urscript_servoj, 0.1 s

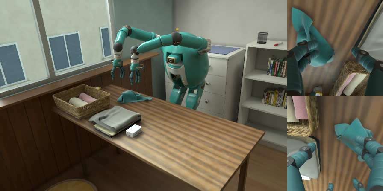R joints 129 56 -115 78 115 -64 -145, 621 -202 967, 17 1 -99, -98 -8 -17, 77, tips 0 -47 145, 12 46 147, -12 46 147. L joints 131 22 -111 59 -58 69 71, 592 -43 950, 13 2 -99, 95 27 14, 66, tips 0 42 145, 12 -41 146, -12 -41 147. Torso joints 434. Base. Camera 1740 1143 1557, -66 -64 -40, -67 74 -6
servoj([2.2536, 0.9736, -2.0075, 1.3581, 2.0136, -1.1226, -2.5383]) # right
rq_move(100) # right
set_thumb([0.000, -0.047, 0.145]) # right
set_index([0.012, 0.046, 0.147]) # right
set_middle([-0.012, 0.046, 0.147]) # right
servoj([2.2831, 0.3755, -1.9433, 1.0221, -1.0201, 1.2118, 1.2363]) # left
rq_move(122) # left
set_thumb([0.000, 0.042, 0.145]) # left
set_index([0.012, -0.041, 0.146]) # left
set_middle([-0.012, -0.041, 0.147]) # left
set_torso([0.434])
set_base([0.000, 0.000, 0.0000])

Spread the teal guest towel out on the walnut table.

rq_move(99) # right
set_middle([-0.012, 0.046, 0.146]) # right
servoj([2.2937, 0.4006, -1.9699, 1.1206, -1.0089, 1.1722, 1.4201]) # left
rq_move(132) # left
set_thumb([0.000, 0.040, 0.145]) # left
set_index([0.012, -0.039, 0.146]) # left
set_middle([-0.012, -0.039, 0.147]) # left
